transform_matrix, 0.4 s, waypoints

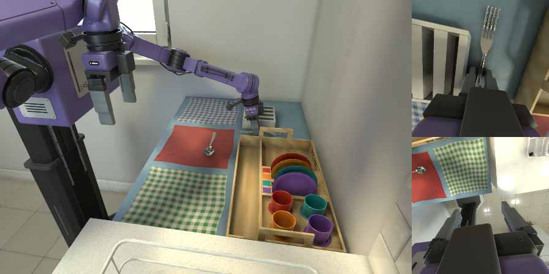R 348 -260 1167, 0 0 -100, 0 -100 0, 94. L 654 243 838, 24 0 -97, 0 -100 0, 24. Base. Camera 621 -717 1405, -16 83 -54, 98 17 -2
right matrix: 1.000 0.002 0.001 0.348 0.002 -1.000 0.000 -0.260 0.001 0.000 -1.000 1.167; gripper: 0.094
left matrix: 0.970 -0.004 0.245 0.654 -0.004 -1.000 -0.001 0.243 0.245 0.000 -0.970 0.838; gripper: 0.024
base: 0.000 0.000 0.000

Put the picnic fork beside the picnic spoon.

left matrix: 0.969 -0.004 0.246 0.654 -0.004 -1.000 -0.001 0.243 0.246 0.000 -0.969 0.836; gripper: 0.017
